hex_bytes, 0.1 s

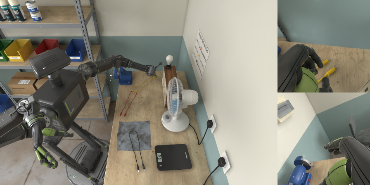R -290 602 313, 87 45 -19, -19 -5 -98, 96, tips 15 -12 123, 21 106 124, 4 106 125, -13 107 122, -28 104 102. L 133 1065 1287, 43 87 23, 49 -1 -87, 11, tips 18 -28 107, 17 -66 107, 6 -43 74, -10 -40 66, -21 -39 60. Base. Camera 1977, -1 71 71, 100 2 0

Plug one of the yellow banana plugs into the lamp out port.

8008008008008008000008008008008008008008008008008008008008008008007F37D986C800800800E1F800800800800800800800800800800800800800800800800800800
